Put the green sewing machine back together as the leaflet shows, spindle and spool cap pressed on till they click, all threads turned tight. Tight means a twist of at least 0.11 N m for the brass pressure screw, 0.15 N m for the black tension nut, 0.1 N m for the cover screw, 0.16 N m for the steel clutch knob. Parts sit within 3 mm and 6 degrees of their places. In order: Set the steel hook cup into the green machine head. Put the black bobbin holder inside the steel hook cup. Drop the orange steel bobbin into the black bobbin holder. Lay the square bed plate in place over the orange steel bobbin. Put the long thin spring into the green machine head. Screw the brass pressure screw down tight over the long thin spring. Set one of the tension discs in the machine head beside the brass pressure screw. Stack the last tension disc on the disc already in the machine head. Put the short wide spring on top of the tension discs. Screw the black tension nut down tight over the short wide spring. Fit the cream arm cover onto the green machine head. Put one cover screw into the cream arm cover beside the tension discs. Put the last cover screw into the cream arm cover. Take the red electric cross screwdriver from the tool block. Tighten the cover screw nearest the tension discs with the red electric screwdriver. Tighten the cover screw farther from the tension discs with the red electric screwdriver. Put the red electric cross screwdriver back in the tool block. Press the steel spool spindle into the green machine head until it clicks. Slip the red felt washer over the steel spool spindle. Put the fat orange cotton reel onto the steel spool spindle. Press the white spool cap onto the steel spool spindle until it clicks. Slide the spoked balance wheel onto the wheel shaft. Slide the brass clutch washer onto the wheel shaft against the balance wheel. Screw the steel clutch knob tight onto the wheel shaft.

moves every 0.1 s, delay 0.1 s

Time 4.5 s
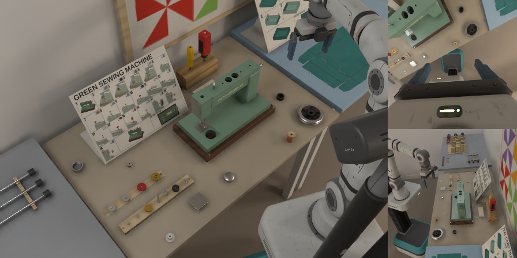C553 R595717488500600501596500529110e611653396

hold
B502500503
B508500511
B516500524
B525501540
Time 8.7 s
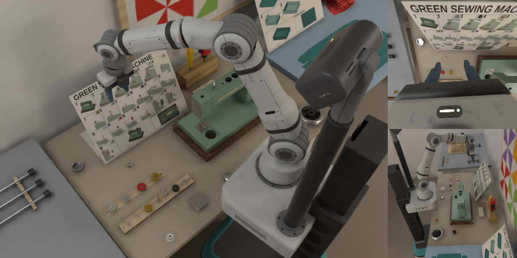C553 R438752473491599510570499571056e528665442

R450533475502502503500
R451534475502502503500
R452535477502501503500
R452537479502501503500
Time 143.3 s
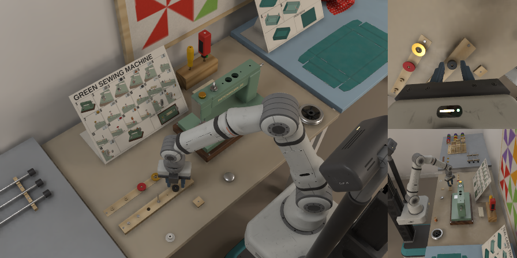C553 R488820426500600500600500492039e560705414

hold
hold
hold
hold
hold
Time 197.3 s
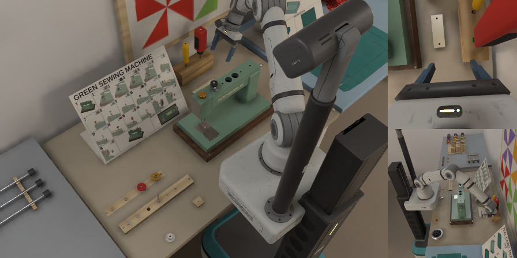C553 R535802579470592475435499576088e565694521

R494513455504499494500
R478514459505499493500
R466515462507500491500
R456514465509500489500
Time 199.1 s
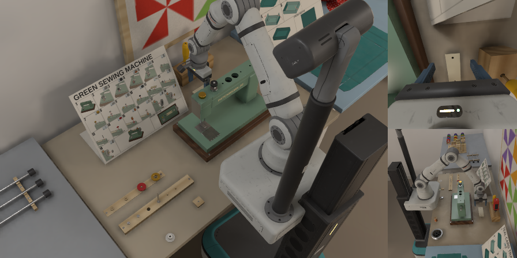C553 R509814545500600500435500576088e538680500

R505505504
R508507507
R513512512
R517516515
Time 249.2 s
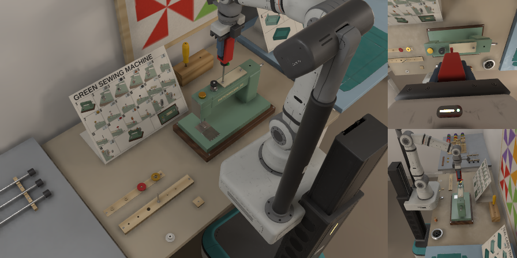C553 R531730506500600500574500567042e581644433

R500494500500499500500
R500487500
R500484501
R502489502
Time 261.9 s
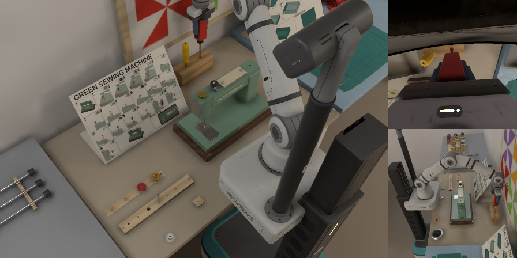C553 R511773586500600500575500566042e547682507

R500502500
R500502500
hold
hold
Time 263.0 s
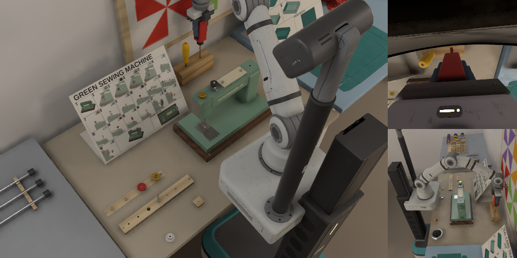C553 R511775586500600500575500566042e547683507

R501498499
hold
hold
R500498500
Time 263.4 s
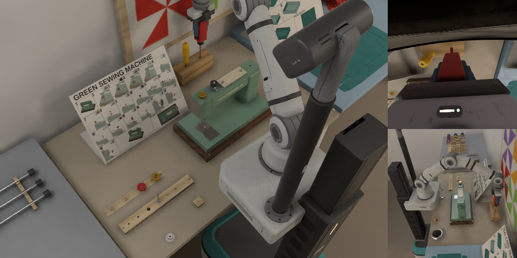C553 R512775586500600500575500566042e547683507

hold
R500500500
R501506500
R501514499
R501524499
R500530499
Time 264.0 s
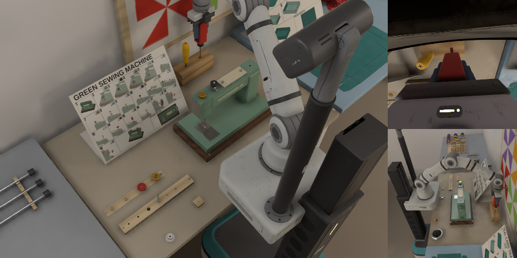C553 R512779586500600500575500566042e547684508

R500526500
R500515500
R500505500
hold
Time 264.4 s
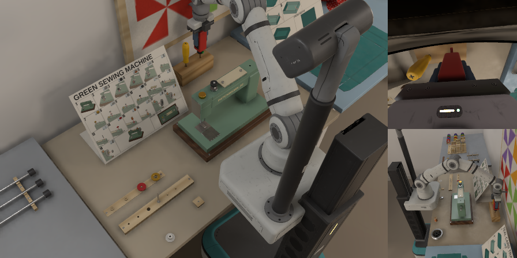C553 R512788586500600500575500566042e545688511

hold
R501499499
hold
hold
R500499500500500500518
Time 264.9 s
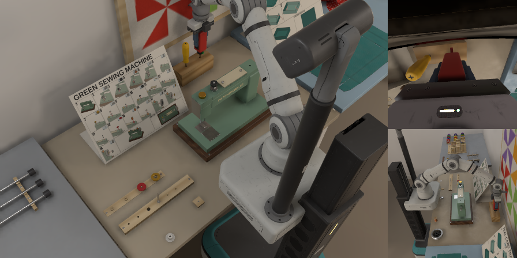C553 R512788586500600500575500566042e545688511

hold
hold
hold
hold
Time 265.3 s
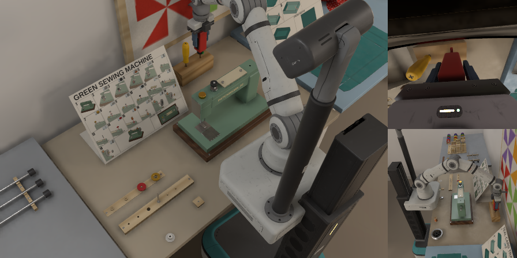C553 R512788586500600500575500566057e545688511

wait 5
R500500500
hold
R499500500
hold
hold
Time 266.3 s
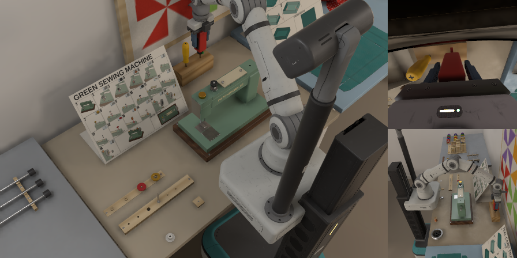C553 R511788586500600500575500566060e545688511

hold
R501487500
R501474500
R500461500
R500459499
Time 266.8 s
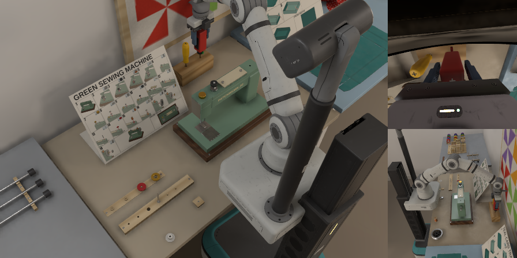C553 R511783587500600500575500566060e546686509

R499461498
R499468494
R496477483
R491485469
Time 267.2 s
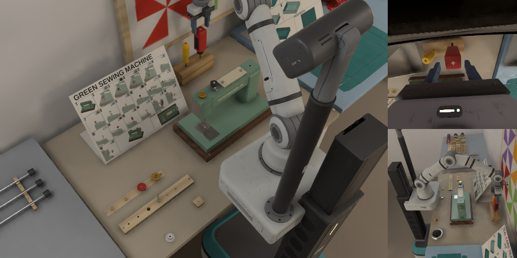C553 R511768585500600500575500566060e547680505

R487491453
R484494443
R483497438
R483500437
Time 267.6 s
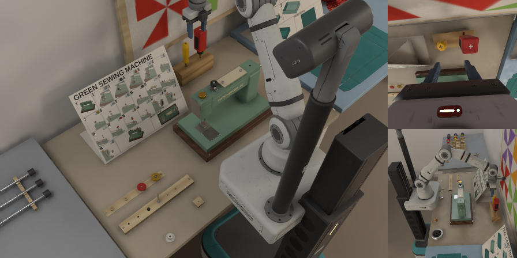C553 R507764569500600500575500566060e547669493

R483502437
R483504437
R483505437
R483506437
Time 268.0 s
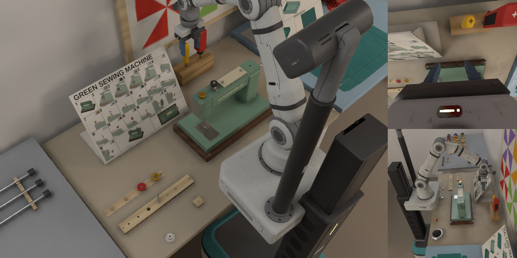C553 R499765543500600500575500566060e547660478

R483507438
R483508438
R483509438
R483510438500500500500
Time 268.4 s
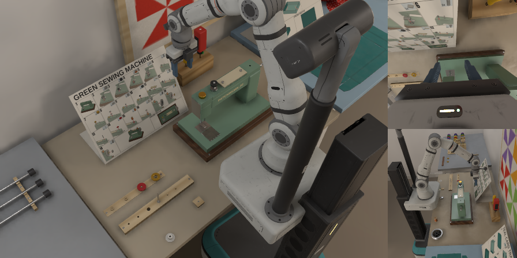C553 R492768518500600500575500566060e547655466

R483511438
R483512439
R483514439
R483515439
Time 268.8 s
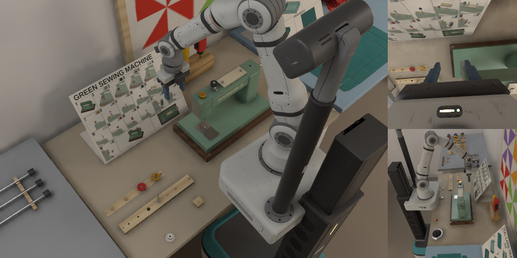C553 R486772492500600501575499566060e545653456

R483516439
R483518440
R483520441
R483521441
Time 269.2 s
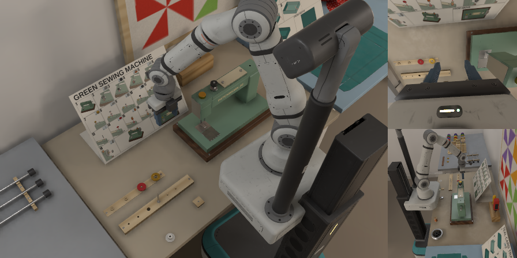C553 R479779468500600501575499566060e540653448

R483523441
R483525442
R482527443
R483527445
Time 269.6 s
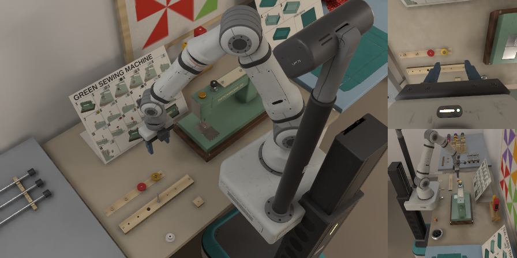C553 R472788444500600501575499566060e530657439

R486524453
R489519464
R493513478
R495507487
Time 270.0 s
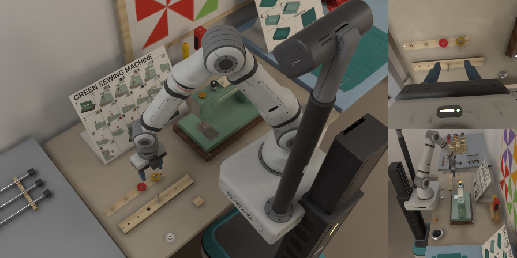C553 R467798424500600500575499566060e521664429

R498503495
R499501498
hold
hold
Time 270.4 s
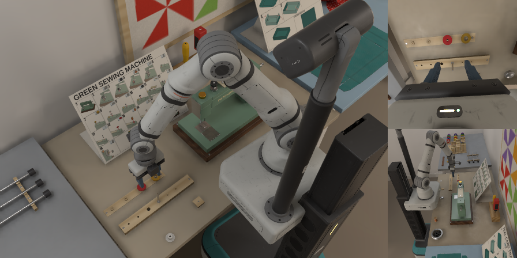C553 R466800421500600500575500566060e519665427

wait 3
R500501500500500500462
R501502498
R504506495
R507510491
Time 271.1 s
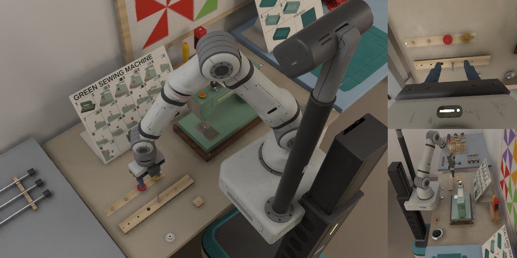C553 R466800421500600500575500566052e519666427

R511517486
R513522483
R512525485
R509524488
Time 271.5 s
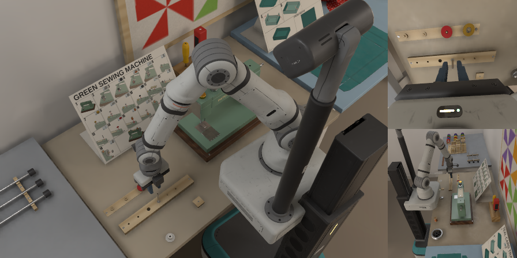C553 R470808415500600500575500566022e516668424

R505518494
R502511497
R500505500
R500502500
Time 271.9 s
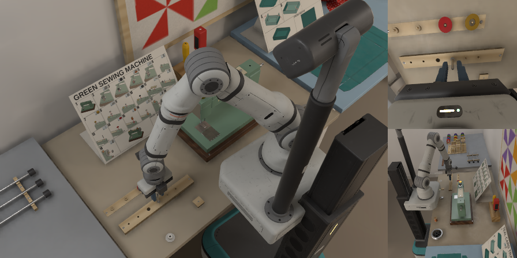C553 R472814412500600500575500566022e512672421

R500500500
hold
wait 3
R500500500500500500478
hold
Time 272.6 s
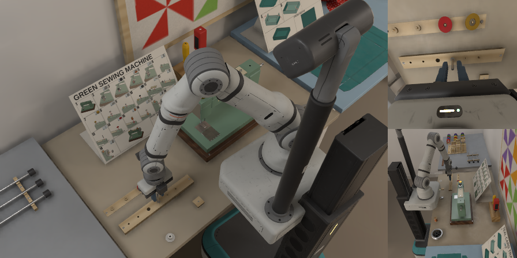C553 R472815412500600500575500566022e512673420

hold
hold
hold
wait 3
R500489500
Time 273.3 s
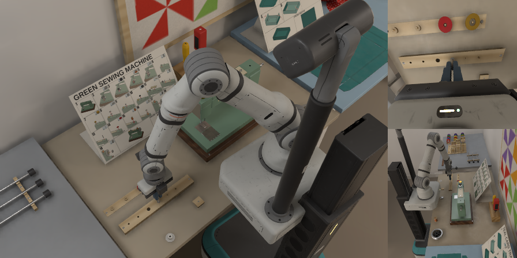C553 R472815412500600500575500566004e512673420

R501478501
R503470504
R507469508
R515462518
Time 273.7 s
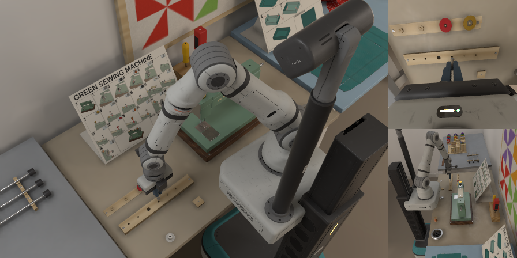C553 R473808413500600500575500566004e517668422

R523456528
R529454537
R532457540
R533460543
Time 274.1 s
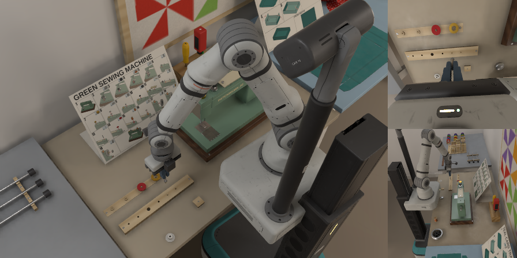C553 R481791423499600499575501566004e533656429

R535463545
R535466547
R535468548
R536470549
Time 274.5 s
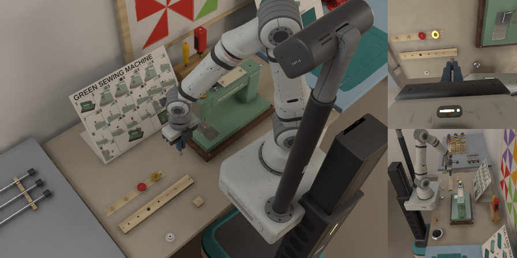C553 R494776441499600499575501566004e556647437

R538472550
R538475551
R539477552
R539478552
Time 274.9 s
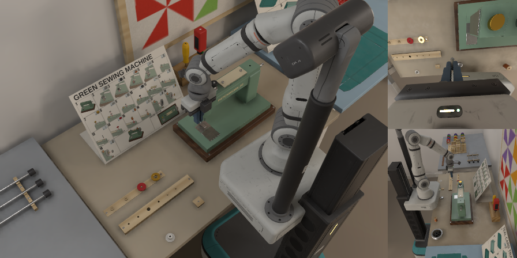C553 R509764461499600499575501566004e575644437

R540479551
R541481551
R542482552
R543483552
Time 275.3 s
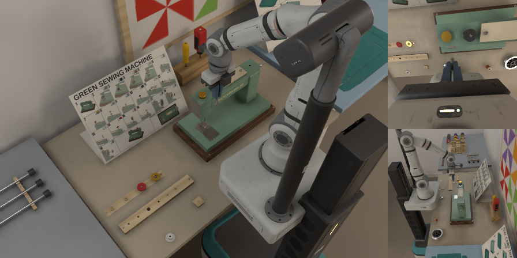C553 R526756481499600499575501566004e584644432

R543485552
R542488552
R541491554500500499500
R538497555
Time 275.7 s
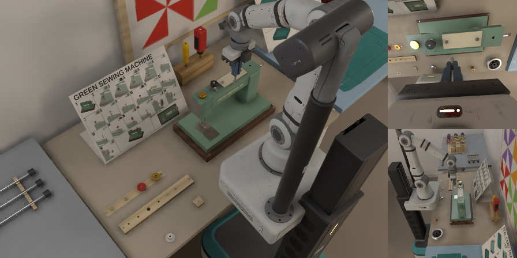C553 R543750502499600500575501566004e582644432

R533503555
R524509547
R515512536501500500500
R508510523
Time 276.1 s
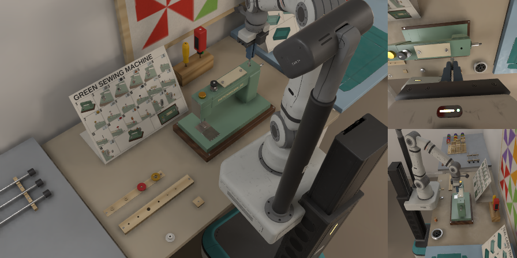C553 R556750523500600499575501566004e577645445

R503506513
R501503506
hold
hold
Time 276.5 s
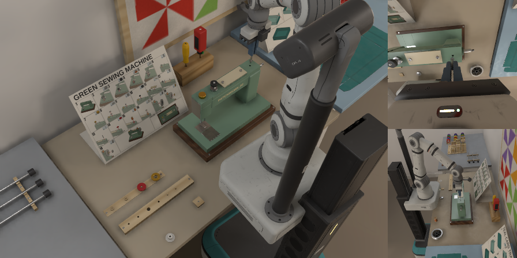C553 R558753529500600500575500566004e576646452

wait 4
R500501500
R500503501
R500504501
R500505501
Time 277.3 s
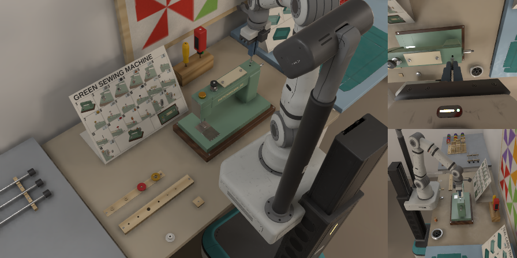C553 R558754529500600500575500566004e576646453

R500505500
R500504500
R500503500
R500503500
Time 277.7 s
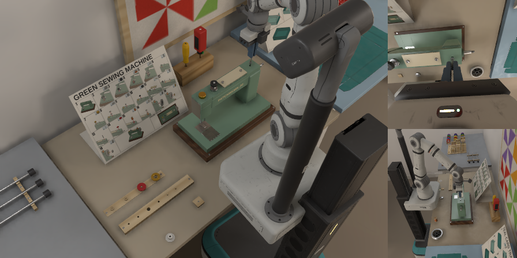C553 R558756530500600500575500566004e576646454

R500504500
R500504500
R500504499
R500505499
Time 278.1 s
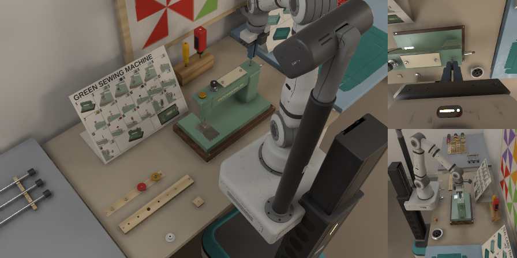C553 R558757530500600500575500566004e575646455

R500505500
R500505500
R500503500
hold
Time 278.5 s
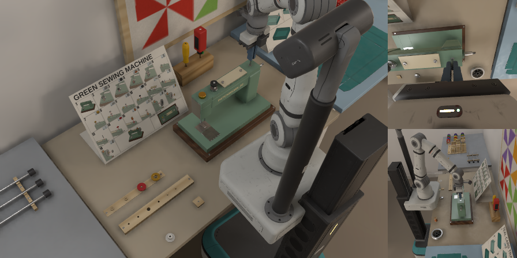C553 R558759530500600500575500566004e575647456

R500500500
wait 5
R500502500
R500505500
R500506500
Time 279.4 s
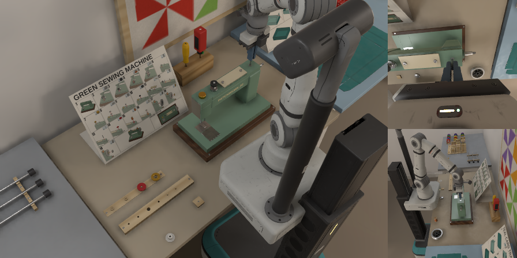C553 R558759530500600500575500566004e575647456

R500508500
R500509500
hold
R500509500
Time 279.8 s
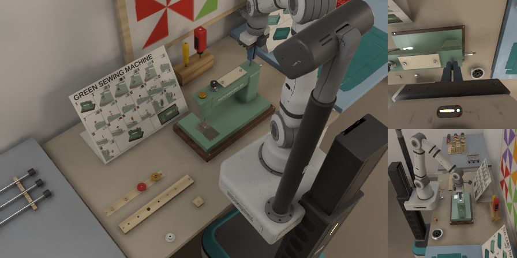C553 R558759530500600501575500566004e575647456

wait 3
R500505499
R500502499
R500499500
R500497500
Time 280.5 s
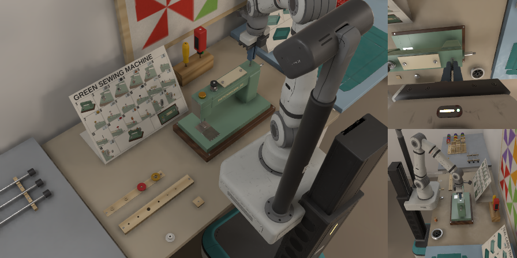C553 R558760530500600501575500566004e575647456

hold
hold
R500500500
hold
hold
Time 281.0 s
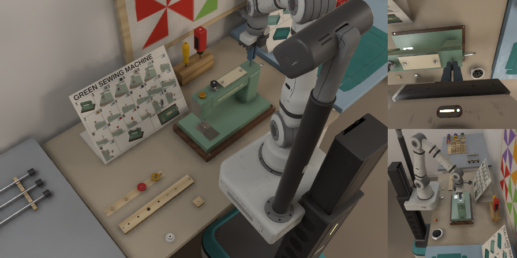C553 R558760530500600500575500566004e575647456

hold
R500500500500500500510
hold
hold
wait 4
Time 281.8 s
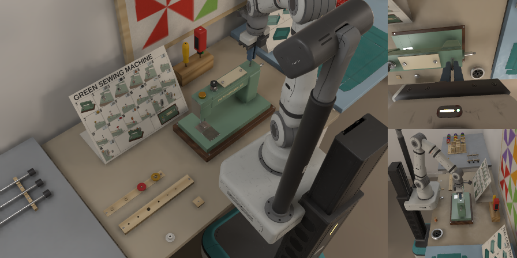C553 R558760530500600500575500566011e575647456

hold
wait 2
R500486499500500500533
R500473499
R499470499
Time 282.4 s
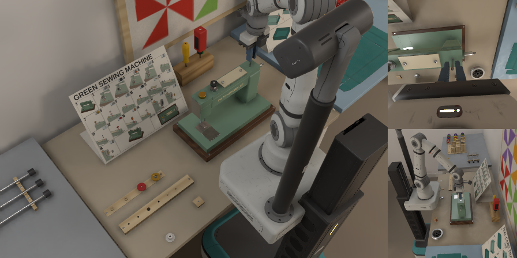C553 R558758530500600500575500566014e575646455

R496478497
R488484490
R478487481
R466491469
